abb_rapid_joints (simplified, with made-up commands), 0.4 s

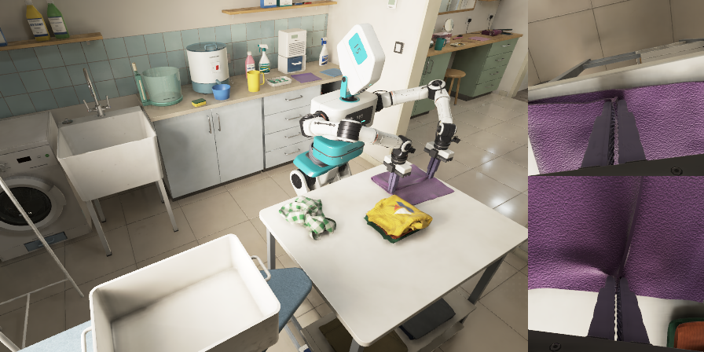R joints 112 14 -117 99 -71 65 -1, 421 -20 21, 1 4 -100, 98 -22 0, 4. L joints 115 45 -125 102 -73 69 -51, 463 235 21, -1 -5 -100, 99 -17 0, 6. Torso joints 261. Base. Camera 1058 -1193 952, -68 45 -57, 57 82 -3
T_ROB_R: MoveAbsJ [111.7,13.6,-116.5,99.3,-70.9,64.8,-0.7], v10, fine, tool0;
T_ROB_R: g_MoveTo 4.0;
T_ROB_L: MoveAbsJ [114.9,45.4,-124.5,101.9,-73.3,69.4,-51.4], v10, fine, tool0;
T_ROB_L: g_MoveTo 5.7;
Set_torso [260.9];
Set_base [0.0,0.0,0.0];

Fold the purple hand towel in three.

T_ROB_R: MoveAbsJ [115.6,17.1,-114.4,104.2,-68.7,63.9,-0.5], v100, fine, tool0;
T_ROB_R: g_MoveTo 1.4;
T_ROB_L: MoveAbsJ [117.4,50.6,-122.0,102.9,-68.4,72.1,-55.6], v100, fine, tool0;
T_ROB_L: g_MoveTo 7.1;
